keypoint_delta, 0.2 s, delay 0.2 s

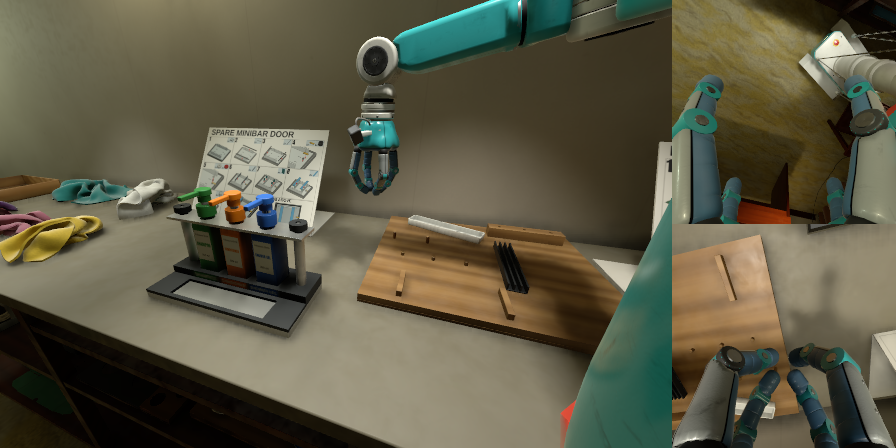R 75 141 515, 0 100 0, -25 0 97, 15, tips 0 -16 122, 15 0 121, 0 13 122, -14 0 122. L -403 -102 -118, 0 100 0, 70 0 71, 126, tips 0 73 123, 73 0 123, 0 -73 123, -73 0 123. Base. Head -46 23. Camera 1115, 0 39 92, 100 0 0

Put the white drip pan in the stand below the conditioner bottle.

R593541551499500494503500509t500498501i503500502m500505502r497500502 L500500500 E501500
